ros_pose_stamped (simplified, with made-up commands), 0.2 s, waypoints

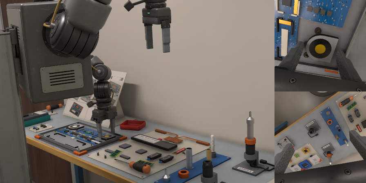R 369 -113 1291, 0 0 -100, 0 100 0, 110. L 362 476 836, 1 0 -100, 94 34 1, 64. Base. Camera -189 -1300 1457, 37 90 -23, 92 -39 -6
right_pose: {position: {x: 0.3693, y: -0.1135, z: 1.2912}, orientation: {x: 0.000, y: -1.000, z: 0.000, w: 0.000}}
right_gripper: {position: 0.1100}
left_pose: {position: {x: 0.3616, y: 0.4763, z: 0.8356}, orientation: {x: 0.576, y: 0.817, z: 0.003, w: 0.005}}
left_gripper: {position: 0.0638}
base: {forward: 0.0000, left: 0.0000, turn_left: 0.000}

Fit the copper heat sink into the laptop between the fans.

right_pose: {position: {x: 0.3691, y: -0.1137, z: 1.2913}, orientation: {x: 0.000, y: -1.000, z: 0.000, w: 0.000}}
left_pose: {position: {x: 0.3674, y: 0.4666, z: 0.8544}, orientation: {x: 0.594, y: 0.804, z: 0.003, w: 0.005}}
